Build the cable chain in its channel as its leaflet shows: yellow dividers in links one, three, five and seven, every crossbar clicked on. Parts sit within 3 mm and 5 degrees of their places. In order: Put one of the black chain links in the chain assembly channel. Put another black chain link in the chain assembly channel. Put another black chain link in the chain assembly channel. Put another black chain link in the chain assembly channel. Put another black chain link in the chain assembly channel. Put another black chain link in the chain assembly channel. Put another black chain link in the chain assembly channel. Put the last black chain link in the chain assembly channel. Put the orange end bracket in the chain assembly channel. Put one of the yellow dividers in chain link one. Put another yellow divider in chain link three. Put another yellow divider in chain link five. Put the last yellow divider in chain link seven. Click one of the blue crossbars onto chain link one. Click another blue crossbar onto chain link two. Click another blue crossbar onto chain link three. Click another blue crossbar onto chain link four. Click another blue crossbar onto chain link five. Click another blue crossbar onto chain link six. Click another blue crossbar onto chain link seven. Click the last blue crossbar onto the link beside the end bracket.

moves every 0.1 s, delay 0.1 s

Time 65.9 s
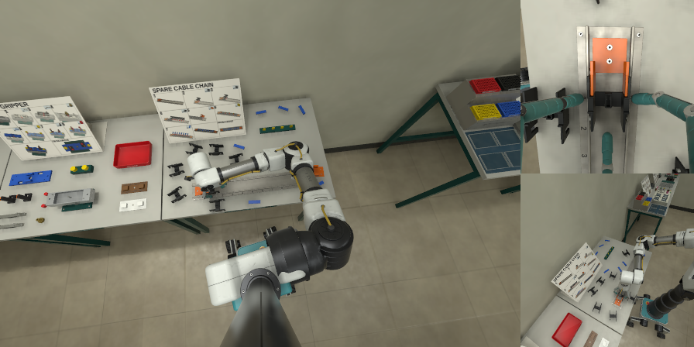C569 R444768331501600500537500593073t500456699i539523699m466520698e534700342

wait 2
Rm499500501
hold
R499493499
R499484499
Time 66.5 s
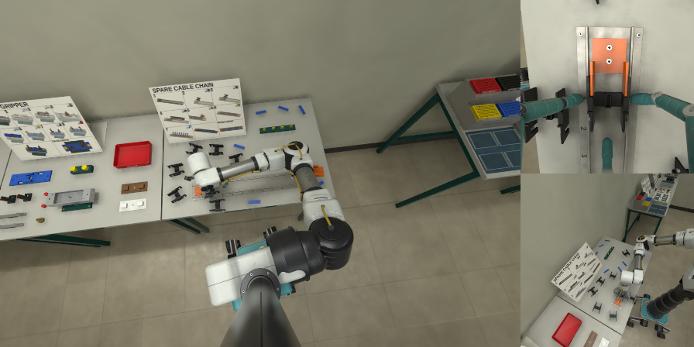C569 R444768331501600500536500593074t500456699i538522700m463521700e534700342

R500473507500501500500
R500465520500502500500
R501466539500503500500e505476512
R501474557500504500500e506476512
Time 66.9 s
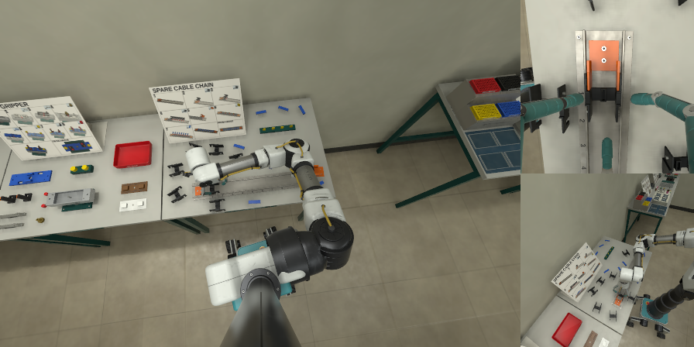C569 R443759336500600500538500593074t500456699i538522700m463521700e534696344

R502485569500505500500e505478510
R502493575500505500500e502482508
R502497577500505500500e498484506
R502499576500504500500e493485505
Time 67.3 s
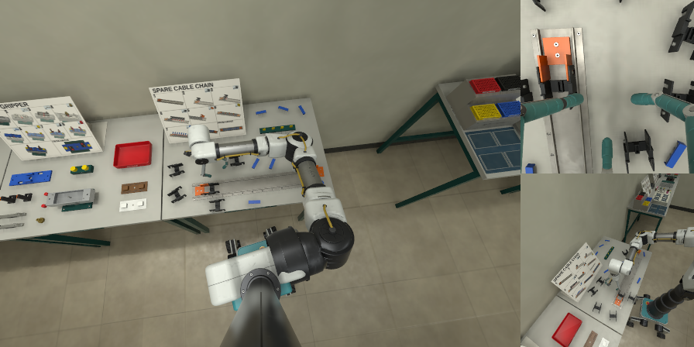C569 R444756359501600499543501590074t500456699i538522700m463521700e534689347

R502502571501504500500e488486504
R502506564501504501500
R502512550
R501516535502503501500
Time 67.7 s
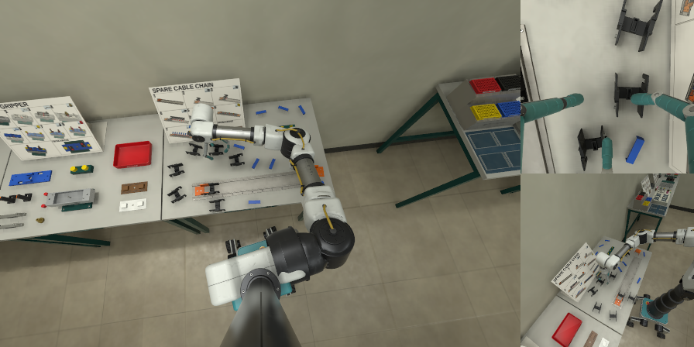C569 R445758380500600499547501589074t500456699i538522700m463521700e530686348

R501515520502502500500
R500511509
hold
hold
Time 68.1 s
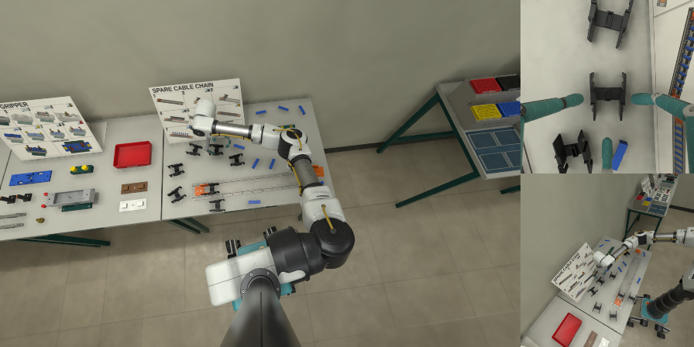C569 R445762385500600500548500588074t500456699i538522700m463521700e529687347

hold
hold
R501503498
R502508498
R502513498
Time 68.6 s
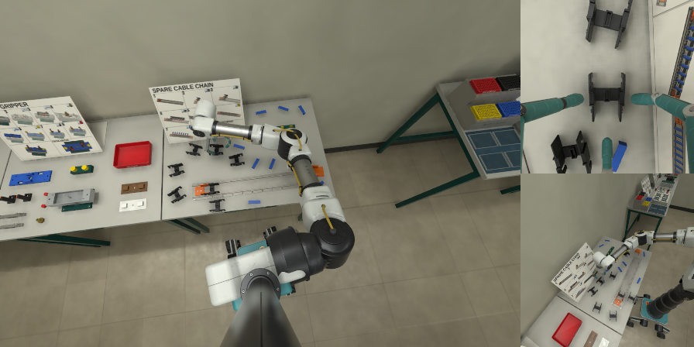C569 R445763385500600500548500588074t500456699i538522700m463521700e529687347

R501516498
R500516498
R499513498t500503500i498498500m502499500
R499508499i495497499m505497499
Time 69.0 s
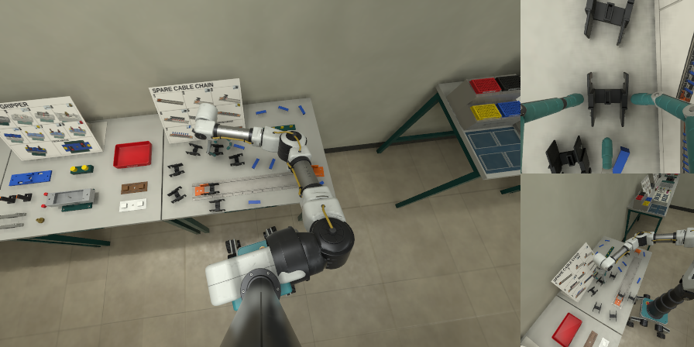C569 R446768385500600500548500588073t500457699i537522700m463521700e529690346

Rt500508499i490494498m511494498
Rt500502500i498499500m502499500
Rt500501501i500500501m500500501
Rm499500501
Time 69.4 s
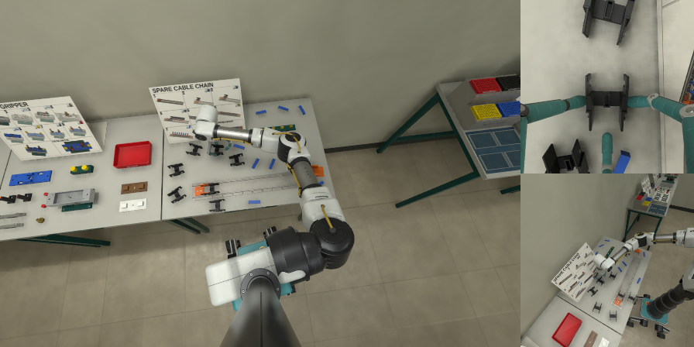C569 R445769385500600500548500588062t500461700i532519699m469518699e528690345

Rt500505499i494496499m507496499
Rt500510498i488493498m513493498
Rt500512497i485491496m514492496
Rt500510498i488489497
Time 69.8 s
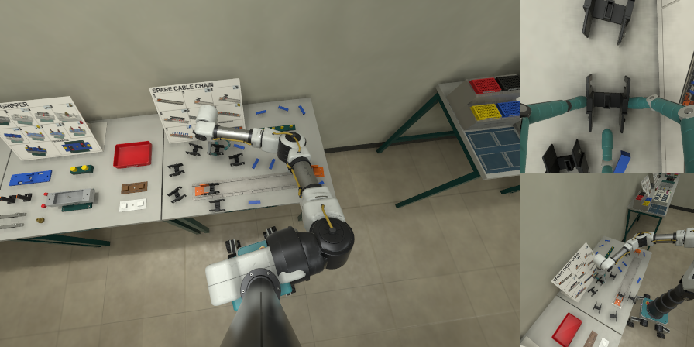C569 R445769385500600500548500588048t500465699i527521699m481511697e528690345

Rt500513498i488485497m507496499
Ri489484497
Rt500512498m502499500
Ri490483497
